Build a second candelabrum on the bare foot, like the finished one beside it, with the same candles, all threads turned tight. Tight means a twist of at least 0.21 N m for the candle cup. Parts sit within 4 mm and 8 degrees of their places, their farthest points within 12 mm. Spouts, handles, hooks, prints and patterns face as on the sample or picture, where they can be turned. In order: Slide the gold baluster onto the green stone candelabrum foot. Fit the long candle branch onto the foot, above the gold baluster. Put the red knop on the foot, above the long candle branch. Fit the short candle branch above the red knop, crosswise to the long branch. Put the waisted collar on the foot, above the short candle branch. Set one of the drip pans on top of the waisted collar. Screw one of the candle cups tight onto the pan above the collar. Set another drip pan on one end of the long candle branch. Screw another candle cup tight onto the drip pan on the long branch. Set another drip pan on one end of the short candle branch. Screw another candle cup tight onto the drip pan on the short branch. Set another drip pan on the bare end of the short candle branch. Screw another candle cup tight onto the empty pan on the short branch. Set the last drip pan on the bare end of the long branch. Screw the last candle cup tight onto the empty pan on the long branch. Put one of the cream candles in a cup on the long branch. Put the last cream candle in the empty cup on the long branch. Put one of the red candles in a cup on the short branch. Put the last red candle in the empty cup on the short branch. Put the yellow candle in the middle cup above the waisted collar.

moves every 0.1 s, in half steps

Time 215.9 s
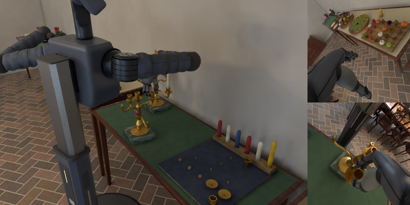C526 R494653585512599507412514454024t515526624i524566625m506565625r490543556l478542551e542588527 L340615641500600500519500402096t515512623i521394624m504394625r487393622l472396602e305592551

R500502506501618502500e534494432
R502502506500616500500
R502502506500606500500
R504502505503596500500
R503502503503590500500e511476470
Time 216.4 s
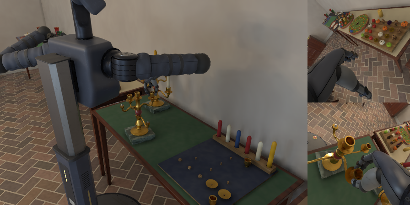C526 R494653585513599494415514550024t516526624i524566625m506564625r490543556l478542551e549585512 L340615641500600500519500402096t515512623i521394624m504394625r487393622l472396602e305592551

R503502503501586502500e509486474
R503502503500584500500e505524478
R504502502500586500500
R504502502500590500500
R504502502500596500500
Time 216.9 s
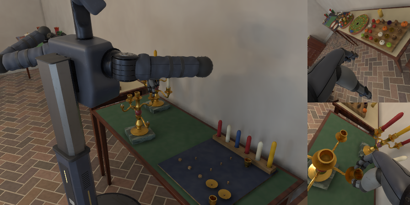C526 R494653585504599487477514596024t515525624i524565625m506564625r490543556l478542551e550588508 L340615641500600500519500402096t515512623i521394624m504394625r487393622l472396602e305592551

R506502500500604497500
R504502499499612498500i499494498m500494498
R504502499499618498500
R504502499499618498500e463540568
R503502497499618498500e460522573
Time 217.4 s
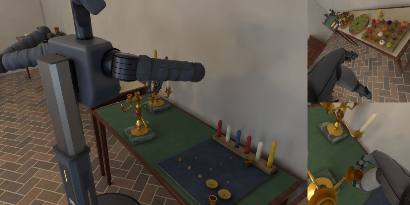C526 R495653585490599490571514569024t515525624i524565625m506564625r490543556l478542551e544598520 L340615641500600500519500402096t515512623i521394624m504394625r487393622l472396602e305592551

R502502496499612498500e464484575
R500502497499588498500e472458566
R500502497499560498500e479460547
R500502497499530498500
R502502499497510500500
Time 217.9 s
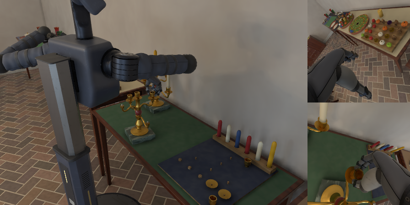C526 R495653585487599499599513508024t514525624i524565625m506565625r490543556l478542551e537592533 L340615641500600500519500402096t515512623i521394624m504394625r487393622l472396602e305592551

hold
hold
R500502500500498500500t502510498i499496499m500495499e500490503
R500502500500494500500t501503500i500499500m500499500e501478504
R500502500498486501500t500499500i500501500m500501500e504470502
